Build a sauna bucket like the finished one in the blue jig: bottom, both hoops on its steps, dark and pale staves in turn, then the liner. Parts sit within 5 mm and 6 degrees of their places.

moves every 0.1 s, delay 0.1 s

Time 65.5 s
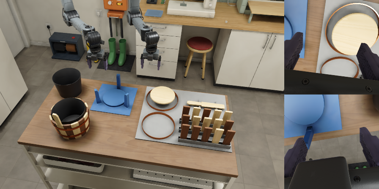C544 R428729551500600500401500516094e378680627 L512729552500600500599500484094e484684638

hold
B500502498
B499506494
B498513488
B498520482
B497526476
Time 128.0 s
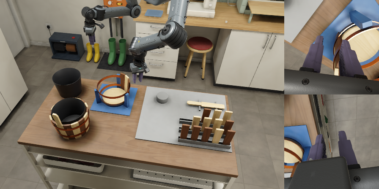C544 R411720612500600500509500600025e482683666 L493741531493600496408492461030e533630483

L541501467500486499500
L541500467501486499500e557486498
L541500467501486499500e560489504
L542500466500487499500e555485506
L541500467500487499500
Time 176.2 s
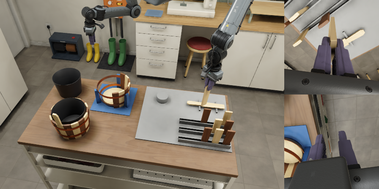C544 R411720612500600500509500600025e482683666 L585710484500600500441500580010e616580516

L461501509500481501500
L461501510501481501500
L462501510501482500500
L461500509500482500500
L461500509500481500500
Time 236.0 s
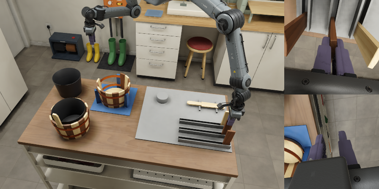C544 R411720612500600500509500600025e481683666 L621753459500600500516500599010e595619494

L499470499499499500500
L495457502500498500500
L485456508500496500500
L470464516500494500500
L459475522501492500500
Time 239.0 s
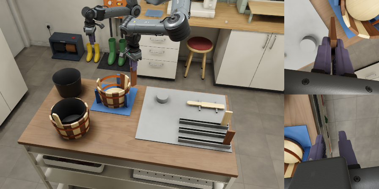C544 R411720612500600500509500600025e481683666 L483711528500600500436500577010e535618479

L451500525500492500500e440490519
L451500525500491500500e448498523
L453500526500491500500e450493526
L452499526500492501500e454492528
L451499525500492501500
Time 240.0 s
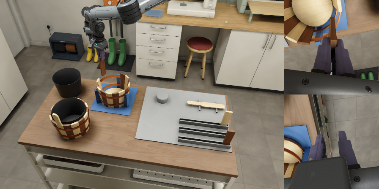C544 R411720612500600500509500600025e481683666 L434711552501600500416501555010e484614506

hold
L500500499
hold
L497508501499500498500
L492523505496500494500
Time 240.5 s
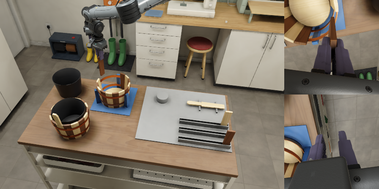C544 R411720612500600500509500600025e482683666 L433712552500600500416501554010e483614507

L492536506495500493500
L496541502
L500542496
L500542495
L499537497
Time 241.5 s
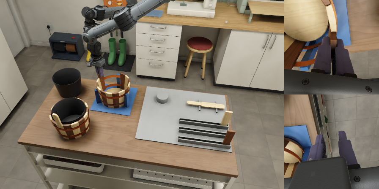C544 R411720612500600500509500600025e482683666 L430747552508600495416509554010e477634527

L500514499
L501513499
L501509500
L500504500
hold
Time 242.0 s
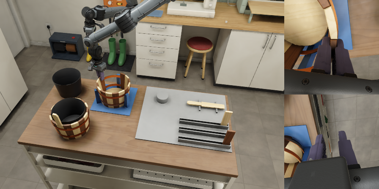C544 R411720612500600500509500600025e482683666 L431753552507600495416509554010e477638530

hold
L500500500500500500520
hold
hold
hold
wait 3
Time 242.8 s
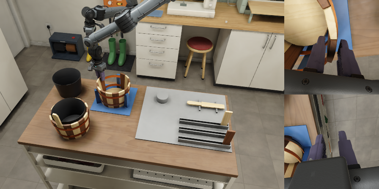C544 R411720612500600500509500600025e482683666 L430753552508600495416509554030e477638531

hold
L500499500
L499491500
L501481500500501500500
L511474495500503500500
L525473490500505500500
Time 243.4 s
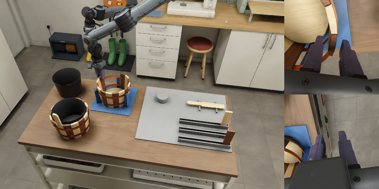C544 R411720612500600500509500600025e482683666 L431747552507600495417509555030e477636528

L537483484500507500500
L546494481501508500500
L550500480501508500500
L550500480500508500500
L549500481501509500500
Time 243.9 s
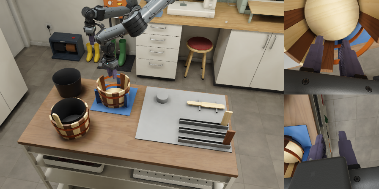C544 R411720612500600500509500600025e482683666 L454741543506600494425508566030e489629506

L549500480501509500500e532491470
L549500479500508500500e532490473
L548501480501508500500e541496473
L549501480501508500500e549500474
L550500480500508500500e555502477
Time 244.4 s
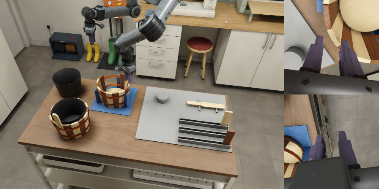C544 R411720612500600500509500600025e482683666 L481741532504600495437507577030e509625489

L549500480501508500500e560502481
L549501480501508500500e566501484
L548500480500508501500e565498490
L549500480500509501500e568494495
L549500480501509500500e570492501
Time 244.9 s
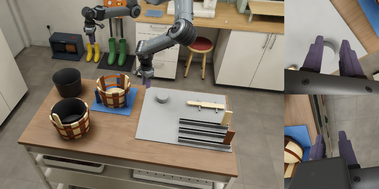C544 R411720612500600500509500600025e482683666 L508741521502600495450506586030e543625480

L549501480501508500500e568489506
L549501479501508500500e562485510
L549500480501509500500e559482514
L549500480500509501500
L550500480500509501500
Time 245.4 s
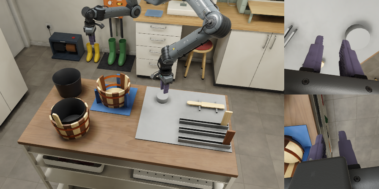C544 R411720612500600500509500600025e482683666 L536741511502600496464504593030e578618484

L549500480501509500500
L548500480501508500500
L548500480500508500500
L549500480500509500500
L549500480501509500500
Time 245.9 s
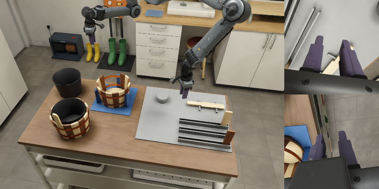C544 R411720612500600500509500600025e482683666 L563741500501600497480503598030e600607495

L549500480501508500500
L549500480501508500500
L549500480501508500500
L548500480500508500500
L549500480500508500500
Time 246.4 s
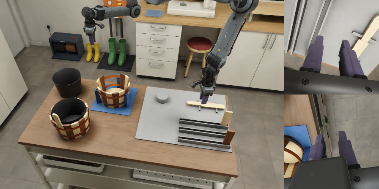C544 R411720612500600500509500600025e482683666 L590741489500600499495501600030e608599502

L549500480501509500500
L549500480501509500500
L548503480500508500500
L545508482500507500500
L531517487500506500500
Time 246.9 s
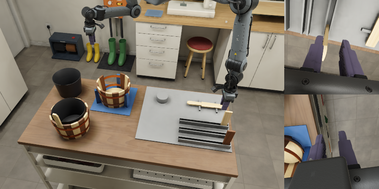C544 R411720612500600500509500600025e482683666 L617742478500600500512500599030e607599501

L515524493500504499500
L504525498
L501519500e492522497
L501510500
hold
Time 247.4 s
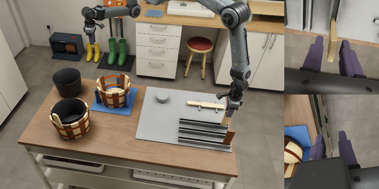C544 R411720612500600500509500600025e482683666 L624753476500600500517500599030e600612496

hold
hold
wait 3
L501500500
hold
hold
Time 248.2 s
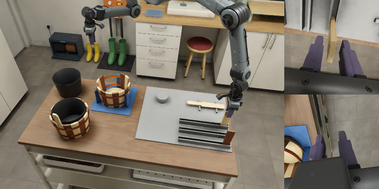C544 R411720612500600500509500600025e482683666 L624753476500600500516500599030e600613496

hold
L500500500500500500479
hold
hold
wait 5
L500494500
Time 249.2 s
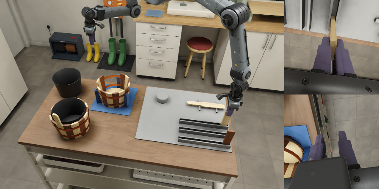C544 R411720612500600500509500600025e482683666 L624753476500600500516500599010e600613496

L499485500500500500497
L499472499
L496459501500499501500
L487457506500497501500
L473464513500496500500e516461518
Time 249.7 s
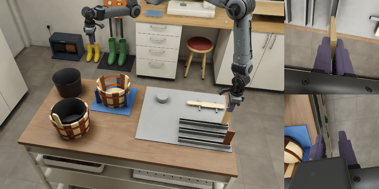C544 R411720612500600500509500600025e482683666 L623741476500600500516500599010e605601499

L460475519501495500500e512472516
L455482521501494500500e508481512
L454487521500494500500
L453491522500494500500
L453493522501495501500
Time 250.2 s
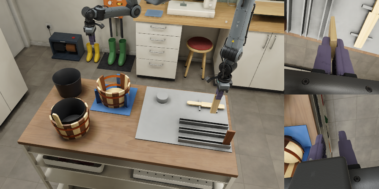C544 R411720612500600500509500600025e482682666 L603727485500600499506500600010e611585507

L452493522500495501500
L453493522500494500500
L452493523501494500500
L452492522500494500500e498511495
L453492522500494500500
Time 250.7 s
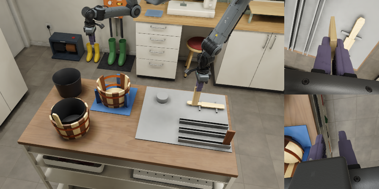C544 R411720612500600500509500600025e482682666 L576723497500600500495500600010e610586505

L453493522500495500500
L453493522500495500500
L453493522501494500500
L453493522501494500500
L453493522500494500500
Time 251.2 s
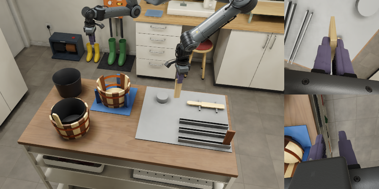C544 R411720612500600500509500600025e481683666 L550719509500600500484500599010e604598498

L453493522500494500500
L452492522500494500500
L452492522500494500500e449538479
L453493522500494500500e442535482
L453494522500494500500e435528485
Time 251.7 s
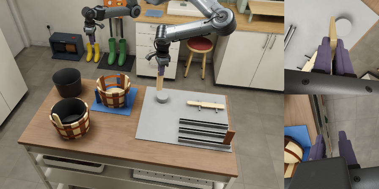C544 R411720612500600500509500600025e481683666 L524715521500600500474500597010e583618486

L453494523500494500500e428517487
L452495522500494500500e423504490
L452496522500494500500e423495495
L453497522500495500500e424486501
L453498523500495500500e427482507
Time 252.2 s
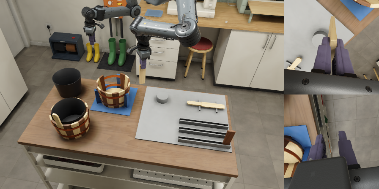C544 R411720612500600500509500600025e481683666 L497712533500600500463500593010e543625480

L452499523501494500500e430478514
L452499523501494500500e435475519
L452499522500494500500e443480522
L453500522500495500500e451489526
L453500523500495500500e456491528
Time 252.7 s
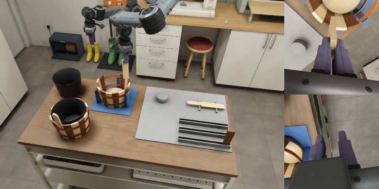C544 R411720612500600500509500600025e481683666 L470711545500600500453500588010e506614488

L452499523500494500500e460493530
L453500522500494500500e466499530
L459500519500496501500e474501526
L470500514500497501500e482502520
L482499508e490502512
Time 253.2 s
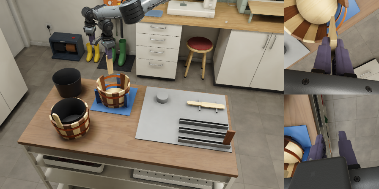C544 R411720612500600500509500600025e481683666 L445711556500600500445501583010e485612504

L493500504501499500500e496501505
hold
hold
hold
L497516505495500498500
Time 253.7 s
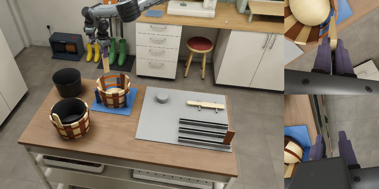C544 R411720612500600500509500600025e482683666 L440711559500600500443500582010e483612507

L494532509492500496500
L495540508494500497500
L497542499
L499542496
L499540497500500500500
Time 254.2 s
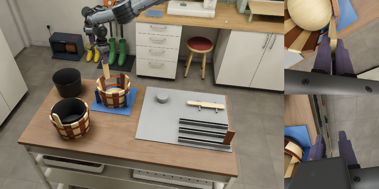C544 R411720612500600500509500600025e482683666 L438728560505600492443509582010e476622519

L498533498
L498526499
L498520500
L498516500
L499515500
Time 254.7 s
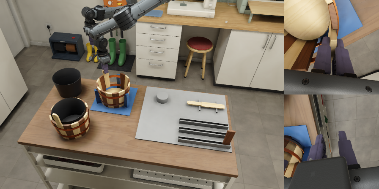C544 R411720612500600500509500600025e482683666 L438745560505600492443510582010e477632525

L500515499
L501514499e504512504
L501512499e505513502
L501507499
hold
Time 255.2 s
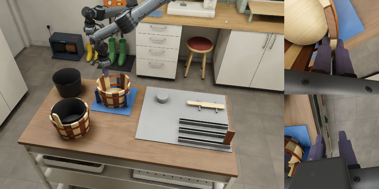C544 R411720612500600500509500600025e482683666 L438753559505600492443509582010e479638528

hold
hold
L500500500500500500520
hold
hold
hold
